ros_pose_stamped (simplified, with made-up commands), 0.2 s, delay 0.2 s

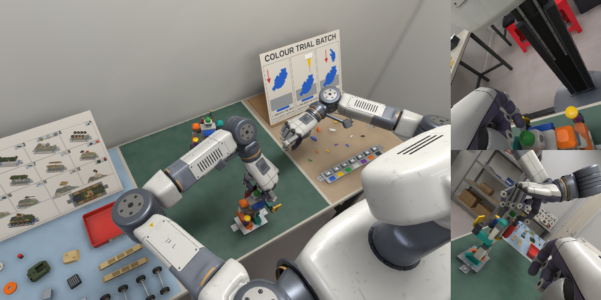R 466 -199 151, -9 49 -87, -16 85 50, 21, tips 17 22 106, 17 73 107, 6 44 74, -10 40 66, -21 39 59. L 365 -2 174, 3 0 -100, 94 34 2, 18, tips 17 -23 108, 17 -69 108, 6 -44 67, -10 -43 58, -22 -40 52. Base. Camera 40 340 960, 51 -34 -79, -50 -87 5
right_pose: {position: {x: 0.4657, y: -0.1987, z: 0.1509}, orientation: {x: 0.089, y: -0.962, z: -0.258, w: 0.023}}
right_gripper: {position: 0.0213}
right_thumb: {thumb_x: 0.0167, thumb_y: 0.0217, thumb_z: 0.1063}
right_index: {index_x: 0.0167, index_y: 0.0725, index_z: 0.1073}
right_middle: {middle_x: 0.0065, middle_y: 0.0435, middle_z: 0.0741}
right_ring: {ring_x: -0.0103, ring_y: 0.0402, ring_z: 0.0659}
right_little: {little_x: -0.0212, little_y: 0.0395, little_z: 0.0592}
left_pose: {position: {x: 0.3651, y: -0.0020, z: 0.1739}, orientation: {x: 0.573, y: 0.820, z: 0.007, w: 0.011}}
left_gripper: {position: 0.0180}
left_thumb: {thumb_x: 0.0173, thumb_y: -0.0234, thumb_z: 0.1077}
left_index: {index_x: 0.0171, index_y: -0.0689, index_z: 0.1076}
left_middle: {middle_x: 0.0064, middle_y: -0.0439, middle_z: 0.0671}
left_ring: {ring_x: -0.0103, ring_y: -0.0429, ring_z: 0.0585}
left_little: {little_x: -0.0220, little_y: -0.0403, little_z: 0.0524}
base: {forward: 0.0000, left: 0.0000, turn_left: 0.000}

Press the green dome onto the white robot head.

right_pose: {position: {x: 0.4657, y: -0.1987, z: 0.1510}, orientation: {x: 0.089, y: -0.962, z: -0.258, w: 0.023}}
right_gripper: {position: 0.0215}
right_thumb: {thumb_x: 0.0165, thumb_y: 0.0215, thumb_z: 0.1065}
right_index: {index_x: 0.0167, index_y: 0.0729, index_z: 0.1072}
right_middle: {middle_x: 0.0065, middle_y: 0.0431, middle_z: 0.0739}
right_ring: {ring_x: -0.0103, ring_y: 0.0403, ring_z: 0.0651}
right_little: {little_x: -0.0208, little_y: 0.0395, little_z: 0.0593}
left_pose: {position: {x: 0.3649, y: -0.0021, z: 0.1839}, orientation: {x: 0.573, y: 0.820, z: 0.007, w: 0.011}}
left_gripper: {position: 0.0166}
left_thumb: {thumb_x: 0.0169, thumb_y: -0.0241, thumb_z: 0.1066}
left_index: {index_x: 0.0165, index_y: -0.0693, index_z: 0.1076}
left_middle: {middle_x: 0.0064, middle_y: -0.0439, middle_z: 0.0730}
left_ring: {ring_x: -0.0097, ring_y: -0.0411, ring_z: 0.0647}
left_little: {little_x: -0.0211, little_y: -0.0395, little_z: 0.0557}
base: {forward: -0.0001, left: 0.0001, turn_left: 0.000}
